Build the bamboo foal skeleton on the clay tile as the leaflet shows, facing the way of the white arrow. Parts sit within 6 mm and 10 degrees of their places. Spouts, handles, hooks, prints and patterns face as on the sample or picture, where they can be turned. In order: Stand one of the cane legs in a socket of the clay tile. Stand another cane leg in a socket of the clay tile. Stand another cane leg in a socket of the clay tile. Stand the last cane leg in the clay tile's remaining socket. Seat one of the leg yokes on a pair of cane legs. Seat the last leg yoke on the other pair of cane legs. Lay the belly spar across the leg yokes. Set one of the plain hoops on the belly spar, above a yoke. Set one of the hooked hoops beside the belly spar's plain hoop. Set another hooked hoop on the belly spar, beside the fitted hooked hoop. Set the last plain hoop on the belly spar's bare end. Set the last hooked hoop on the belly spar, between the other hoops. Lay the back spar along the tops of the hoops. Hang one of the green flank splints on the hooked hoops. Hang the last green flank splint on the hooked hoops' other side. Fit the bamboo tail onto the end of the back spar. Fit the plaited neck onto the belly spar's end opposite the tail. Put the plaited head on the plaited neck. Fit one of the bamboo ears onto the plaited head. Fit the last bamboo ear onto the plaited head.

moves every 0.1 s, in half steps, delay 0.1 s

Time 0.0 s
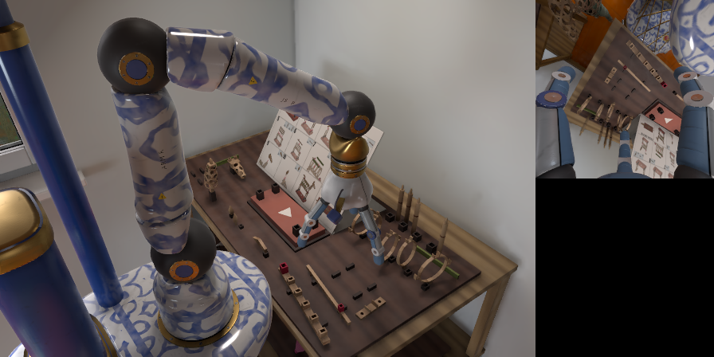C535 R528640401500600500437500578142t500418647i571541647m429541647e455544384

hold
R504500501500502500500t500506500i495497500m505497500
R507500504500504500500t500512500i490494500m510494500
R522500515500512500500t500511500i490494500m510494500
R543498528500520500500t500509499i491495499m509495499
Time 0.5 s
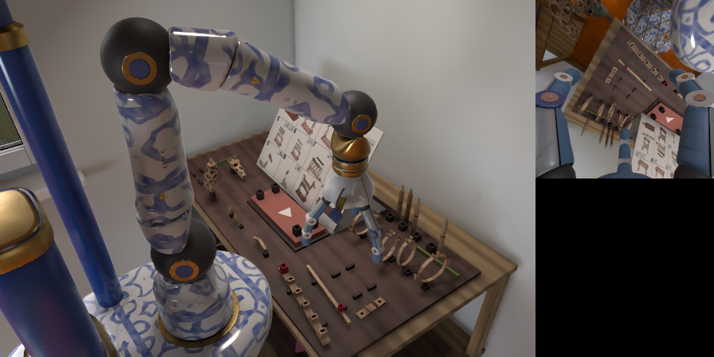C535 R529640402500600500439500579130t500427647i563536647m437536647e456544385

R566498544500530500500t500506500i491495500m509495500
R581500555500536500500t500505500i490495500m510495500
R590500560501538498500t500506500i490494500m510494500
R594500561501538498500t500507500i490494500m510494500
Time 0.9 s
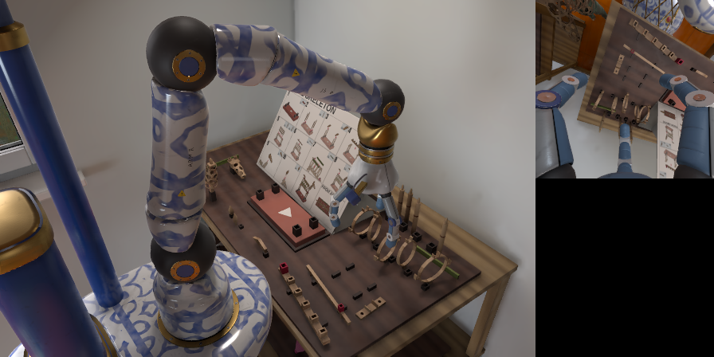C535 R543640411499600499459500591107t500435647i552530647m448530647e469545388

R593498563501538498500t500508500i490494500m510494500
R595500564501538498500t500508500i490494500m510494500
R593510563501538498500t500508500i490494500m510494500
R592522560501538498500t500508500i490494500m510494500
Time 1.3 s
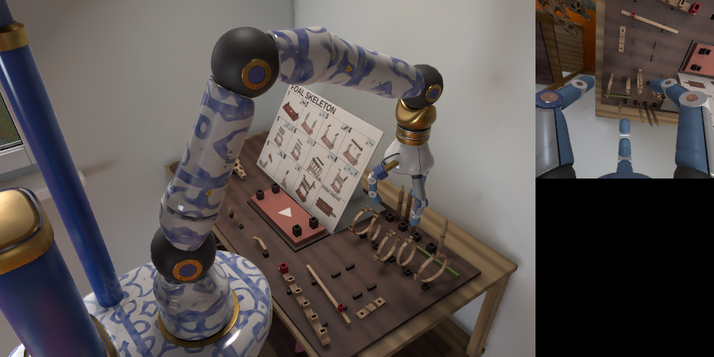C535 R563641424499600499485501599082t500445647i540523647m460523647e489551395

R590538560501536498500t500509500i489494500m511494500
R583554556501534496500t500510500i489494500m511494500
R578566552501532496500t500512500i489494500m511494500
R576570551501532496500t500512500i489494500m511494500
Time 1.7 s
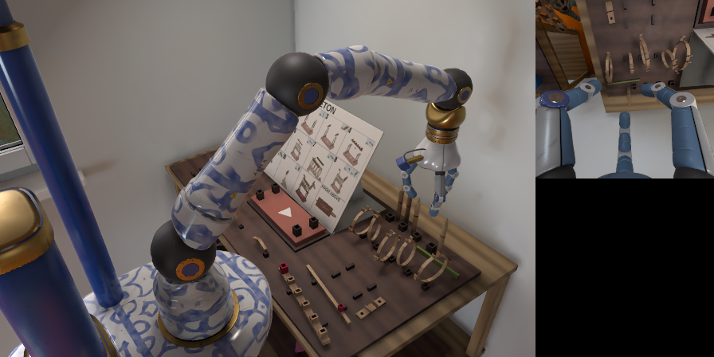C535 R581650437499600499511501599056t500457647i528516647m472516647e507564404

R572570550501530498500t500512500i495497500m505497500
R566564544501530498500t500513500i495497500m505497500
R549548532501524498500t500513500i496498500m504498500
R528526519501514496500t500503499i494496498m506496498
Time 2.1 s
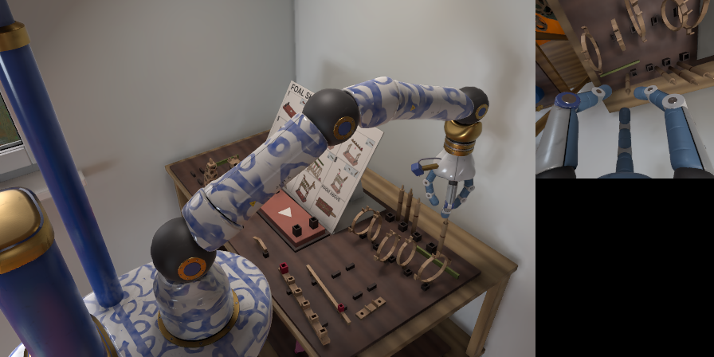C535 R595664446499600499533501594033t500472647i520512647m480512647e521584413

R512510508t500511495i483490491m517490491
Rt500502499i499499499m501499499
Rt500508498i494496497m506496497
Rt500497502i508505504m492505504
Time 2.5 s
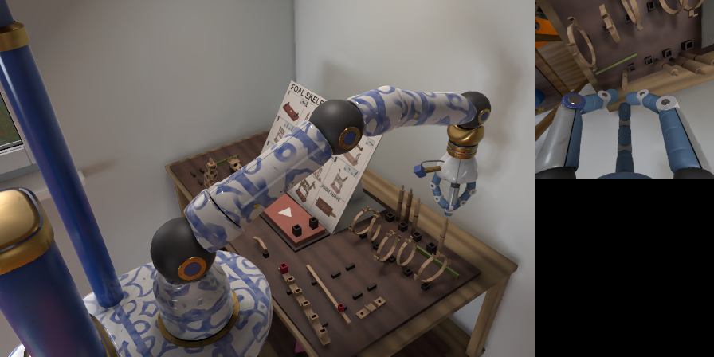C535 R598666448500600500536500593013t500481644i511506643m489506643e524590415

Rt500498501i502501502m498501502
R500500500t500498502i506504503m494504503
hold
Ri503502501m497502501
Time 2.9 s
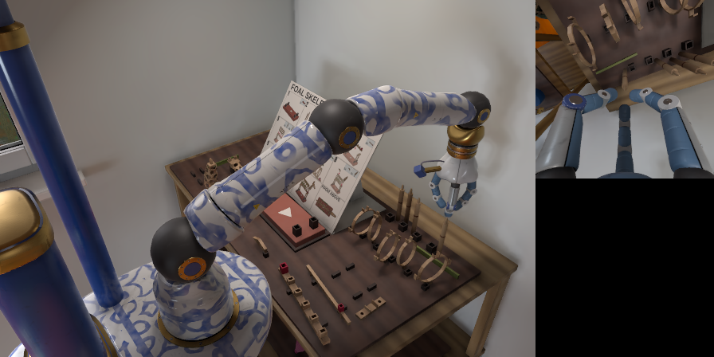C535 R598666448501600500536500593020t500480646i515509646m485509646e524589415

hold
R500506500
R500514500
R500530500
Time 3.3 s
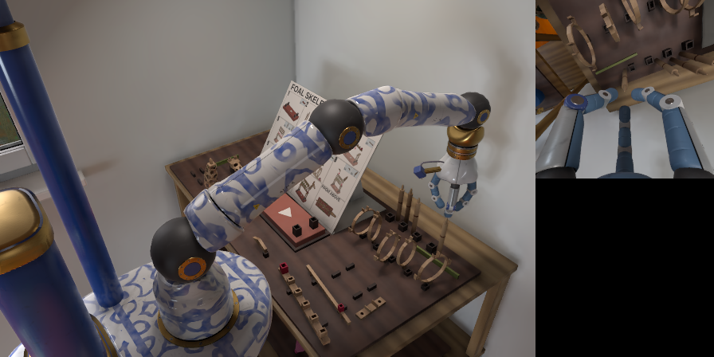C535 R598667448501600500536500593023t500480646i517510646m483510647e524589415

R500546500501502503500
R502552501t500505500i496497500m504497500
R503548499
R500538500t500505500i496497500m504497500
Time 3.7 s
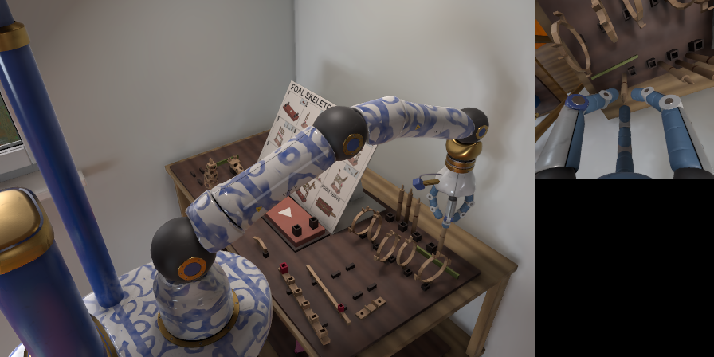C535 R598677448499600500537500593019t500483646i515509647m484509647e525593416

R500522500t500505500i495498500m505498500
R500510500t500505500i496498500m505498500
Rt500505500i495498500m505498500
Rt500501500i498499499m502499499
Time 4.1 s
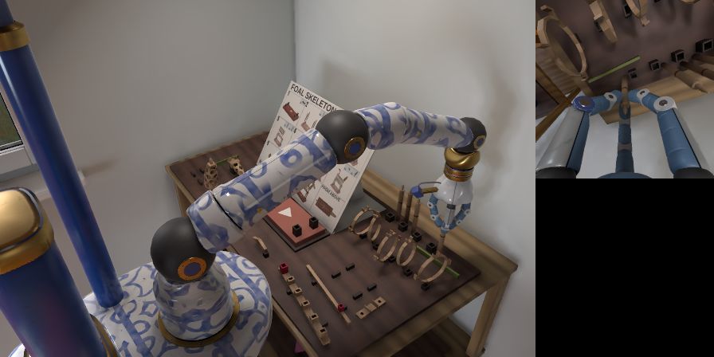C535 R598681448499600500537500593009t500488647i511507647m489507647e526595416

Rt500505497i492495495m508495495
Rt500510494i486491491m514491491
Rt500513493i484490489m516490489
Rt500512493i484491490m516491490
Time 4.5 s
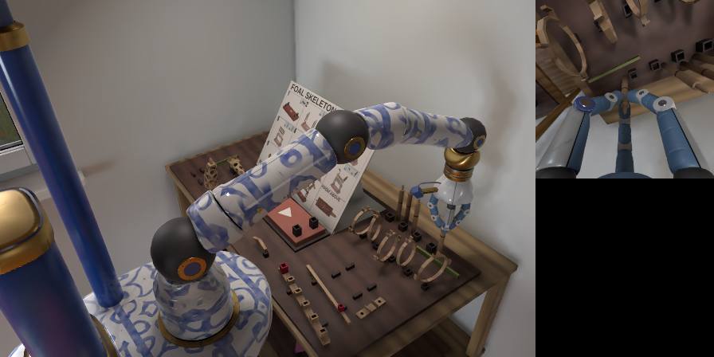C535 R598681448499600500537500593007t500489646i510506646m490506646e526595416

R500496500
R500492500
R498476499
R496454501
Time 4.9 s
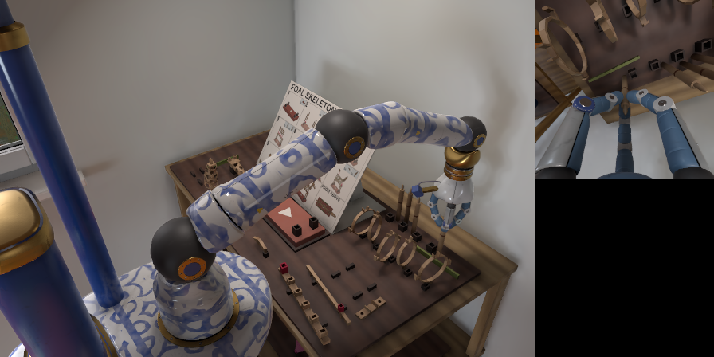C535 R598680448499600500537500593006t500489646i510506646m490506646e526595416

R486432506
R470414516
R452410525500502500500
R437414533500504500500
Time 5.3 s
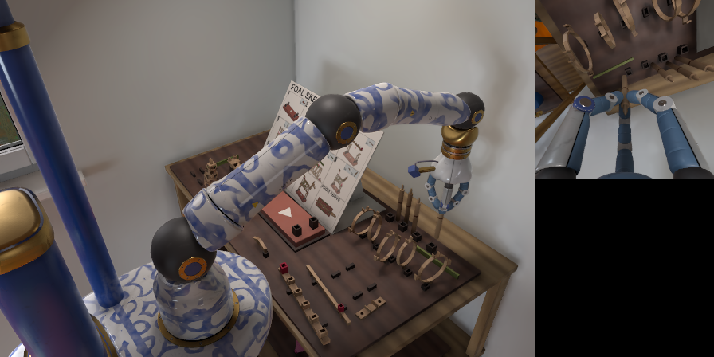C535 R595667449500600500537500593006t500489646i510506646m490506646e522587416

R425420537500506500500
R423422539
R420426540499506502500
R418430541499506502500
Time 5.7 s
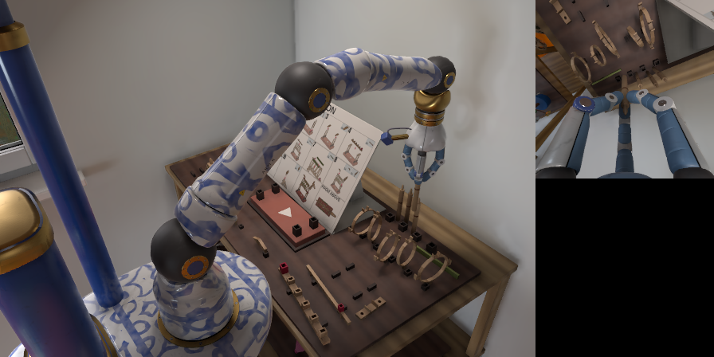C535 R578648458501600501540499592006t500489646i510506646m490506646e510572416

R413444544499506502500
R407458548499506502500
R403476553499506502500
R402490553499506502500
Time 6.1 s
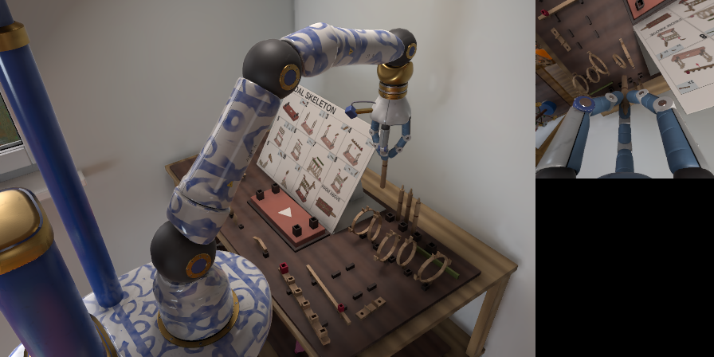C535 R560637468501600500544500590006t500489646i510506646m490506646e497563417

R400498552502508501500
R400500550502508501500
R400500550499506502500
R402500553499506502500
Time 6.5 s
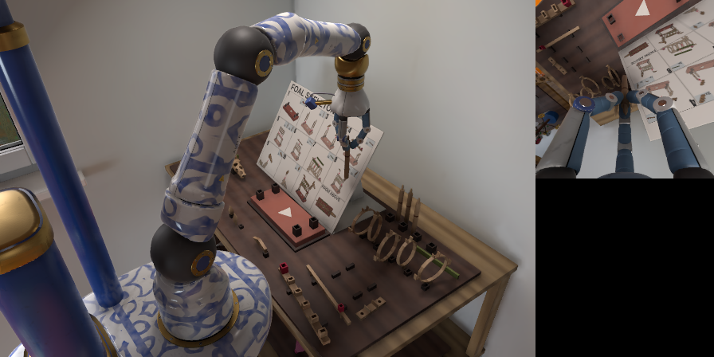C535 R538636479501600501549499587006t500489646i510506646m490506646e487557418

R402502553500506500500
R400504552500506500500
R402516551499508502500
R407534550501508503500
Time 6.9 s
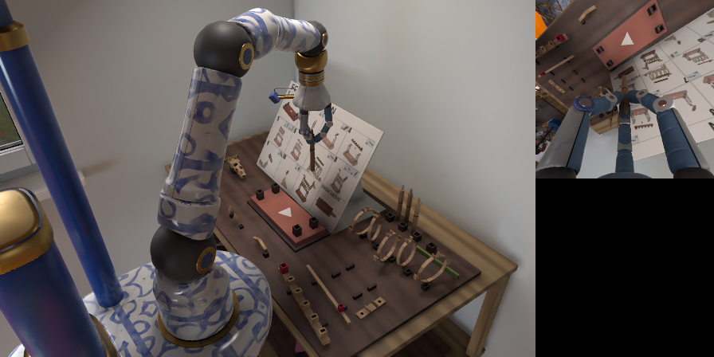C535 R517637490501600500553500585006t500489646i510506646m490506646e478555420

R414552548502506501500
R419562546500504500500
R419570544500504500500
R422574542502506501500
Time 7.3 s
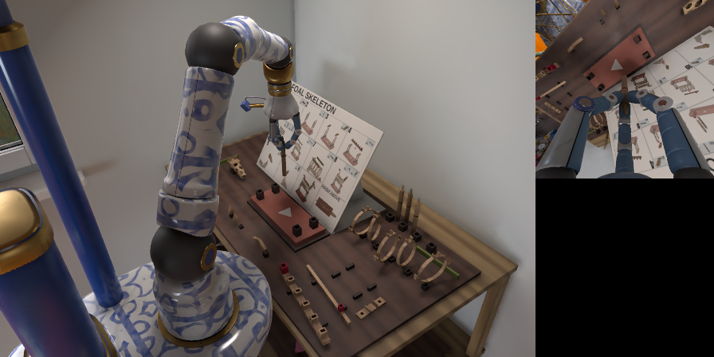C535 R501647499501600500556500583006t500489646i510506646m490506646e474557426

R427570538
R434562536502504501500
R450546526
R470526516
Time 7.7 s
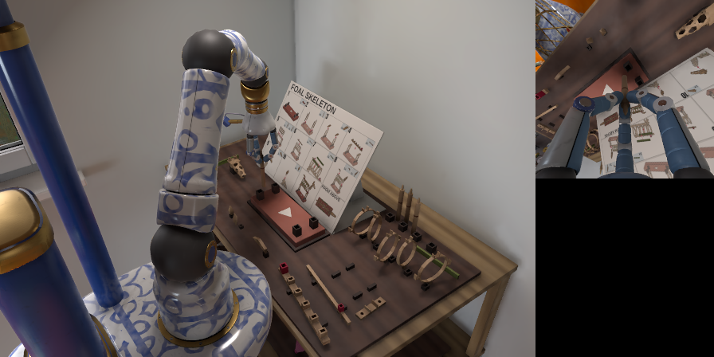C535 R485661507500600500559500581006t500489646i510506646m490506646e470562435

R488510505
hold
hold
R502498501
hold
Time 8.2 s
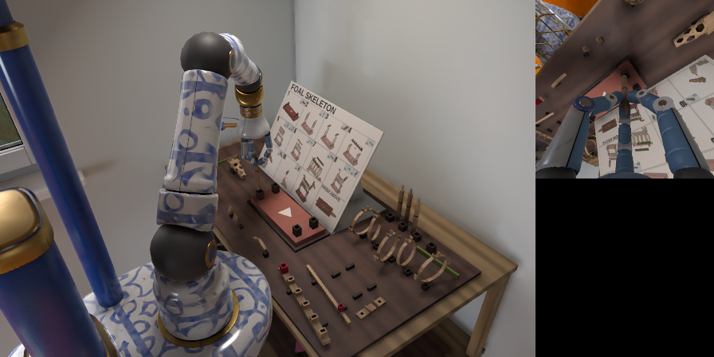C535 R481665509500600501560499580006t500489646i510506646m490506646e469564437

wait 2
R500500500
R500502500
R501506503501502498500
R501508503
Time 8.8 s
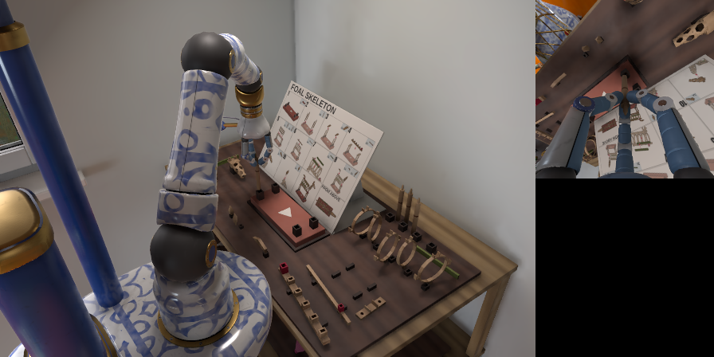C535 R481665509500600501560499580006t500489646i510506646m490506646e469564437

R501510503
R502510501
R502510501
R501510498
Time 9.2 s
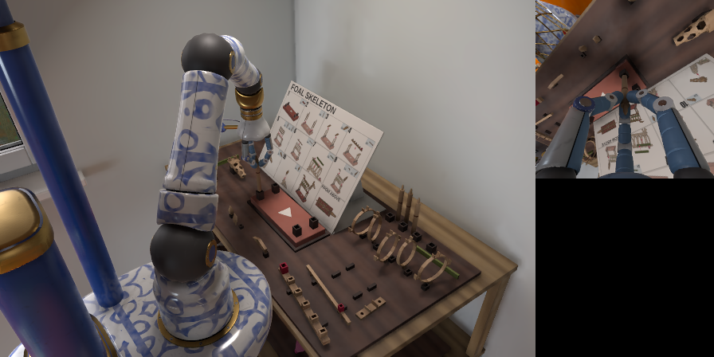C535 R482667510501600501560499580006t500489646i510506646m490506646e469565438

R501512498
R500512500
R500510500
R500510500
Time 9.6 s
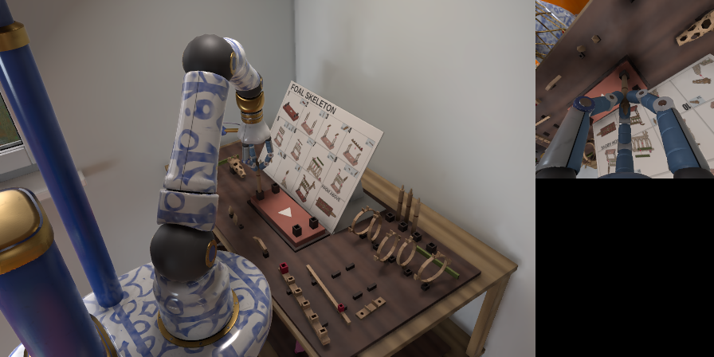C535 R482670510501600501560499580006t500489646i510506646m490506646e469565439

R500510500
R500510500
R500510500
R501510498
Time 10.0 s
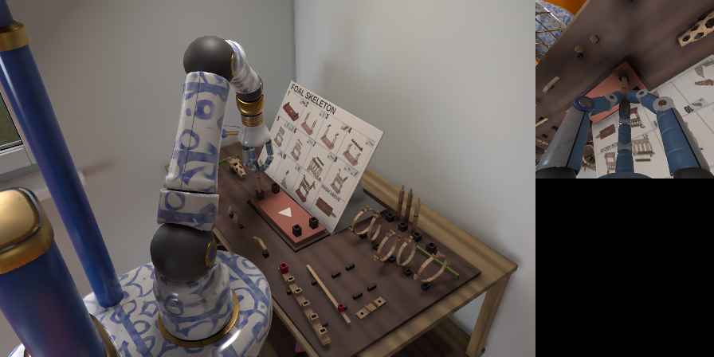C535 R482672510501600501560499580006t500489646i510506646m490506646e469566440

R501510498
R500508500
R500506500
hold
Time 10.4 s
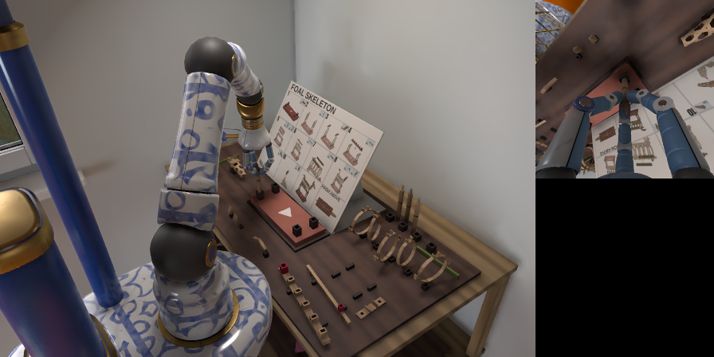C535 R482674509501600501560499580006t500489646i510506646m490506646e470567441

R502502501
hold
hold
hold
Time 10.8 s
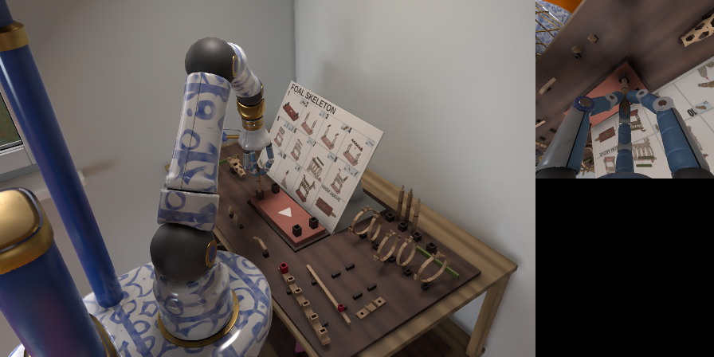C535 R482674510501600501560499580007t500489646i510506646m490505646e470567441

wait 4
R500500500t500507496i489494494m510494494
Rt500502499i497499499m502499499
R500498500t500499500i501500500m499500500
Rt500499500i501501500m499501500
Rt500498500i502501500m499501500
Rt500498500m498501500
Rt500498500i502501500
Rm498501500
Rt500498500i502501500m498501500
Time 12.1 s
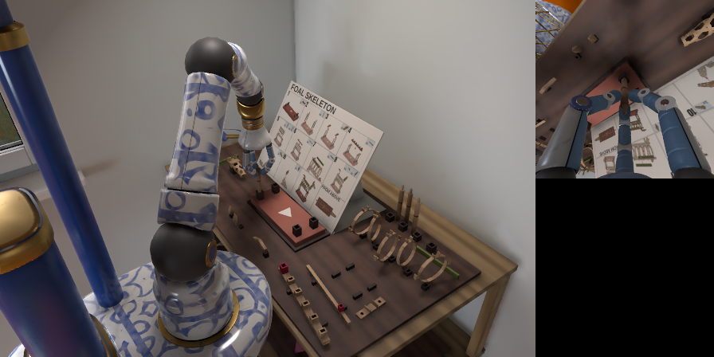C535 R482674510501600501560499580013t500485646i513507647m487507647e470567441

hold
R500494500
R500486500
R499466497
R502448494
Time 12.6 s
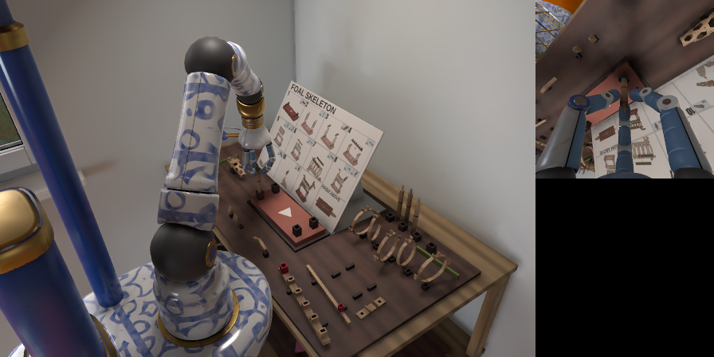C535 R482673510501600501560499580017t500484646i515508647m485508647e470567440

R511444487500498500500
R522452476500496500500
R540468458500494500500
R560484443500490500500t500497500i502502500m497502500
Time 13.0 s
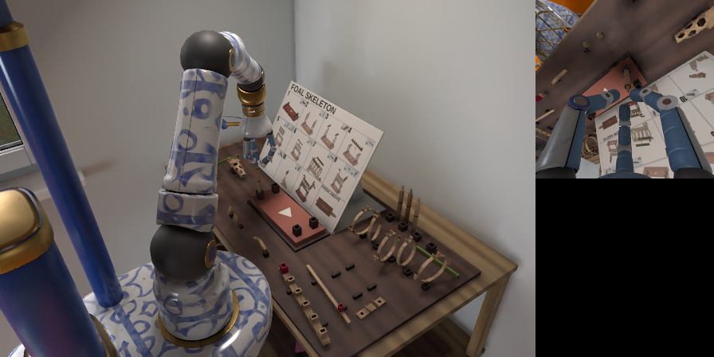C535 R484663507501600501559498581017t500484646i515508647m485508647e469562435

R576496432499488502500i503502500
R585500428497486501500
R591500430498484499500
R594498435498484499500
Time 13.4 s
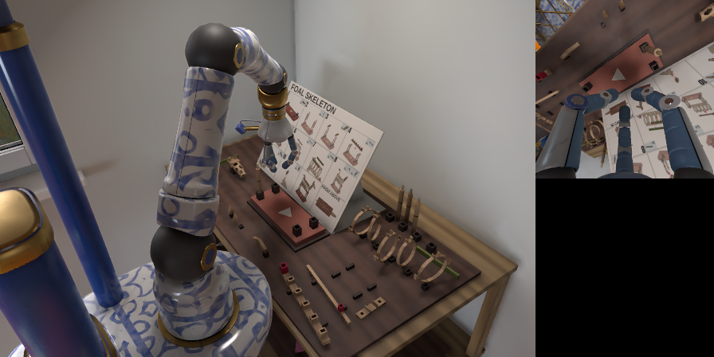C535 R499661494500600502552499585023t500481646i517510647m483510647e475557426

R597500438498486499500t500499500
R599500445498486499500
R602500450500484500500
R604500455500484500500
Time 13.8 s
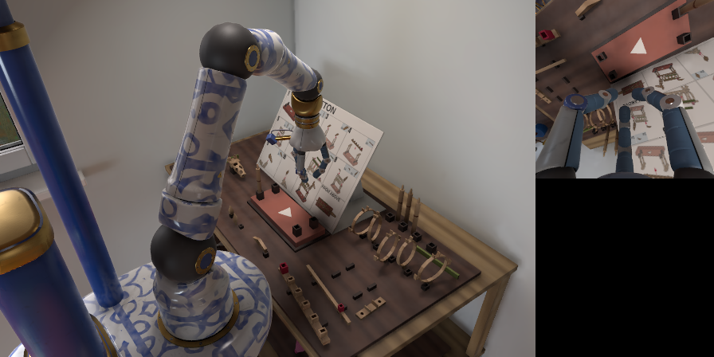C535 R516661482500600501544499590024t500480646i517510647m483510647e482556420

R605500460498484499500
R605498466498484499500
R608500471500486500500
R612500477501486498500
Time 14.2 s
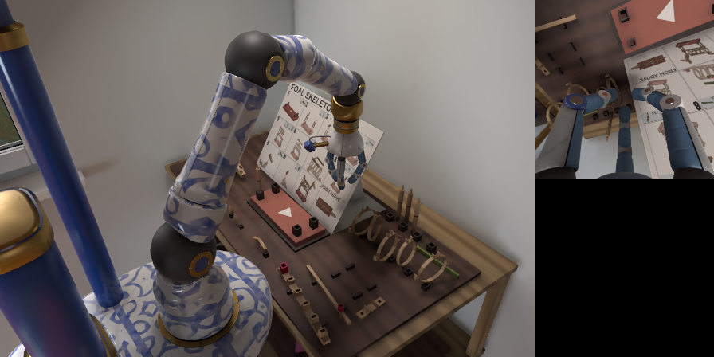C535 R541660473500600501531500595024t500480646i517510647m482510647e492560418

R612500483501484498500
R613500487500484500500
R611502493500486500500
R606506498499486497500
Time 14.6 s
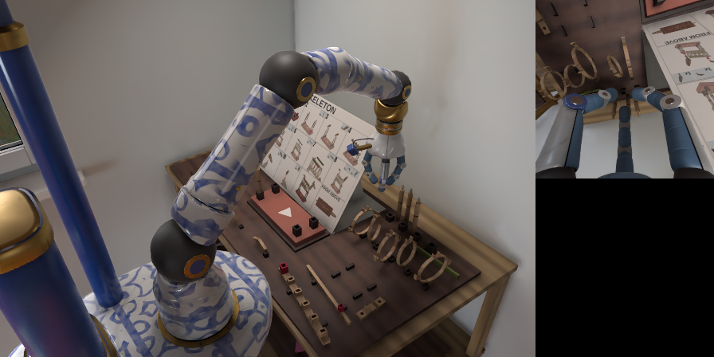C535 R565660468499600501520499598024t500480646i517510647m482510647e506570419

R592520502499488497500
R570534503501492498500
R542532505
R520520504501498498500
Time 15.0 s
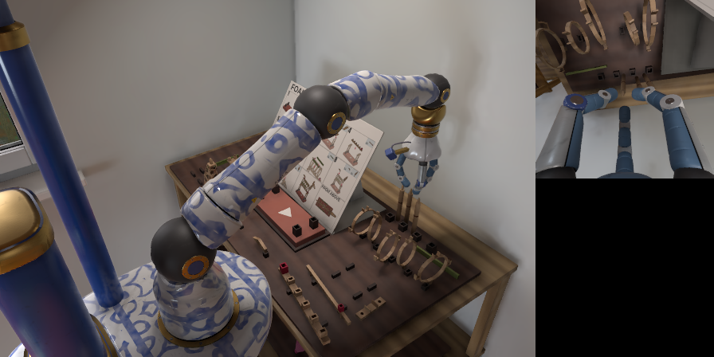C535 R584665468499600500512500599024t500480646i517510647m482510647e519587422

R508508502
hold
hold
R500500500
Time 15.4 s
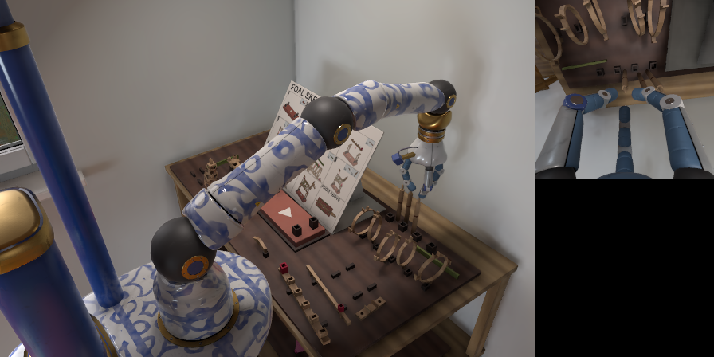C535 R587667468499600500511500599024t500480646i517510647m482510647e521592423

hold
hold
R500508500
R500518500501500498500
R500534500
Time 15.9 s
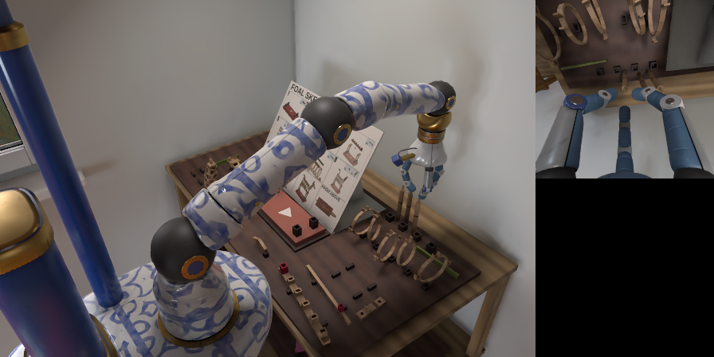C535 R587669468500600500511500599024t500480646i517510647m482510647e521592423

R499546502t500502500i497498500m503499500
R499550502t500504500i496497500m505497500
R500544500i495497500
R502528501t500504501i495497500m505497500
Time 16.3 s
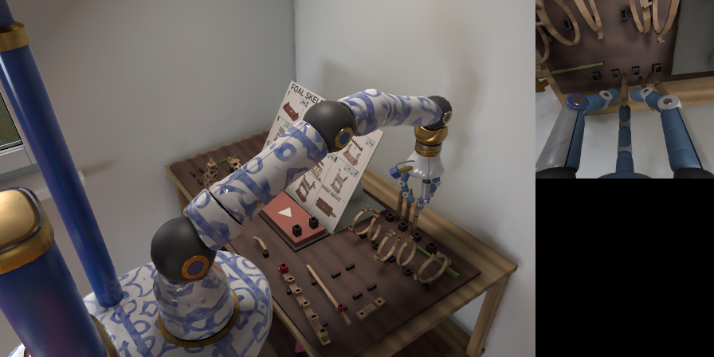C535 R587678469500600500511500599018t500482646i515508647m485509647e521594424

R500516500t500504501i495497500m505497500
R500506500t500505500i495497500m505497500
Rt500506500i495497500m505497500
Rt500504498i496498497m504498497
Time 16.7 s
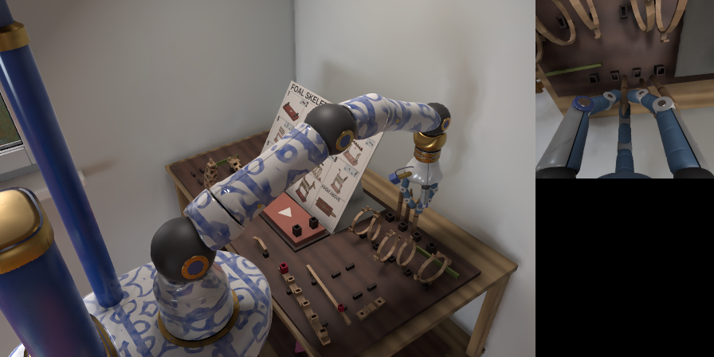C535 R587681469500600501511499599009t500486647i510506648m490506648e522595424

Rt500508495i490494493m510494493
Rt500512493i484491489m516490489
Rt500513493i483490489m517490489
R500498500i484491490
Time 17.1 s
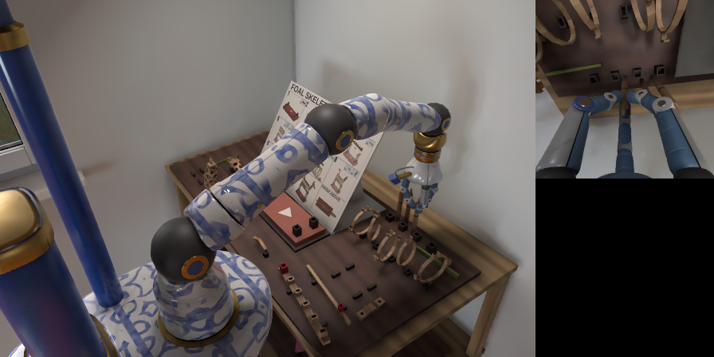C535 R587681469500600501511499599007t500488646i509506646m491506646e522595424

R500494500m516491490
R500488500
R498470499
R496452501
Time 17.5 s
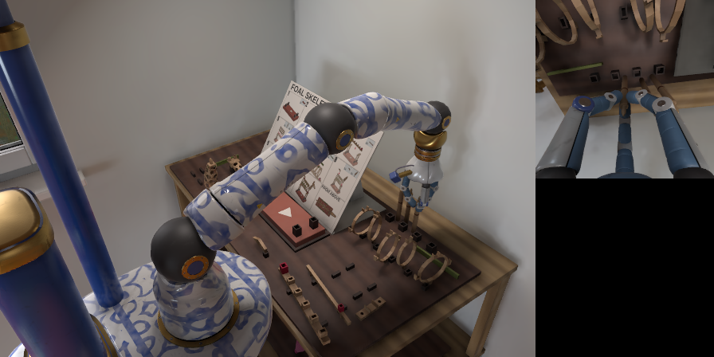C535 R587680469500600500511500599006t500488646i509505646m491505646e522595424

R484430499500502500500
R469416499500504500500
R449412501500506500500
R434418504500508500500
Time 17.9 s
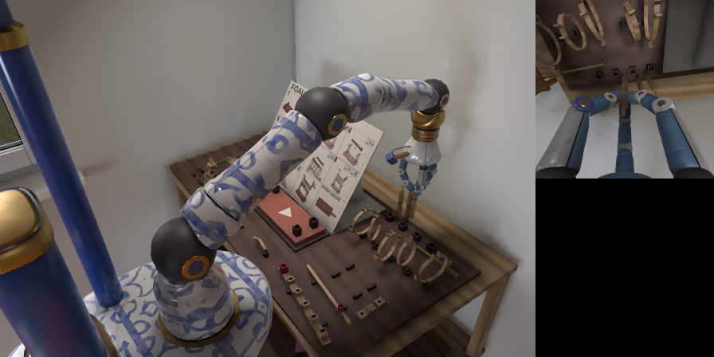C535 R583664469501600501513499599006t500488646i509505646m491505646e518586423

R423424505499510502500
R416428507499512502500
R415430511499512502500
R413434517499512502500
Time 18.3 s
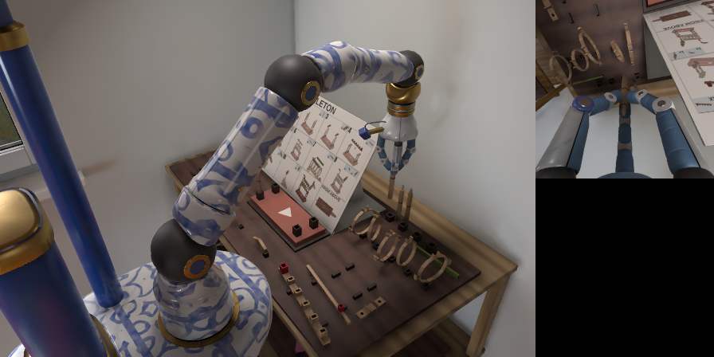C535 R567648470501600501520499598006t500488646i509505646m491505646e506570419

R407444521499514502500
R404458526499514502500
R401474534499514502500
R401486540499516502500
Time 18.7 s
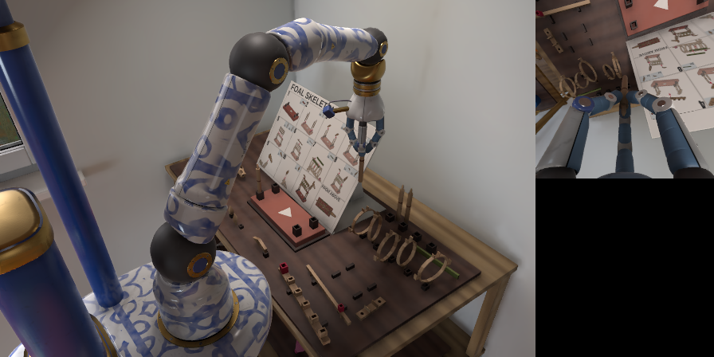C535 R547638475501600501530499595006t500488646i509505646m491505646e492559417

R404496545499516502500
R407500550499516502500
R409508555500516500500
R412516560500514500500
